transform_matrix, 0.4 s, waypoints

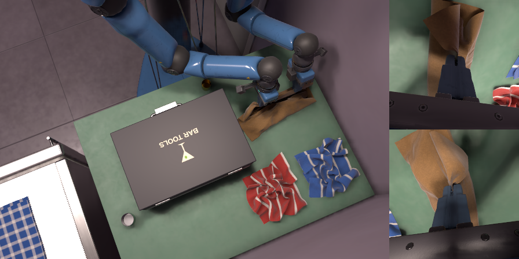R 401 164 83, 18 0 -98, -98 -2 -18, 2. L 397 305 84, 31 1 -95, 95 2 31, 2. Base. Camera 674 -210 1339, -21 8 -97, 37 93 0
right matrix: 0.017 -0.984 0.176 0.401 -1.000 -0.017 0.003 0.164 0.000 -0.176 -0.984 0.083; gripper: 0.002
left matrix: -0.018 0.950 0.312 0.397 1.000 0.017 0.006 0.305 0.000 0.312 -0.950 0.084; gripper: 0.002
base: 0.000 0.000 0.000

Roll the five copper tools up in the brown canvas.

right matrix: 0.018 -0.979 0.202 0.369 -1.000 -0.017 0.004 0.166 0.000 -0.202 -0.979 0.073; gripper: 0.000
left matrix: -0.018 0.947 0.321 0.365 1.000 0.017 0.007 0.307 0.002 0.321 -0.947 0.074; gripper: 0.000
